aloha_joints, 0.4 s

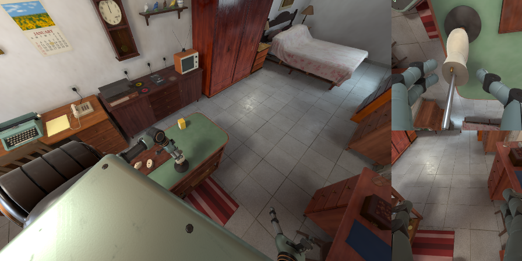R joints -52 0 126 -39 -18 135, 328 -298 279, 85 -18 -50, -23 -97 -3, 126, tips 0 -75 146, 12 74 147, -12 74 147. L joints -14 34 100 49 -69 -120, 405 326 200, 24 -26 -93, 53 84 -10, 55, tips 0 37 145, 12 -35 147, -12 -35 146. Torso joints 864. Base. Head 30 52. Camera 116 13 941, 53 32 -78, 50 -87 -1
[-0.240, 0.592, 1.738, 0.850, -1.200, -2.088, 0.44, 0.000, 0.037, 0.145, 0.012, -0.035, 0.147, -0.012, -0.035, 0.146, -0.913, 0.005, 2.204, -0.677, -0.315, 2.353, 1.00, 0.000, -0.075, 0.146, 0.012, 0.074, 0.147, -0.012, 0.074, 0.147, 0.864, 0.000, 0.000, 0.000, 0.523, 0.908]

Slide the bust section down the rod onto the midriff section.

[-0.344, 0.777, 1.807, 0.942, -1.181, -1.828, 0.48, 0.000, 0.039, 0.146, 0.012, -0.038, 0.147, -0.012, -0.038, 0.146, -0.913, 0.004, 2.203, -0.677, -0.314, 2.353, 1.00, 0.000, -0.075, 0.146, 0.012, 0.074, 0.147, -0.012, 0.074, 0.147, 0.864, 0.000, 0.000, 0.001, 0.522, 0.908]
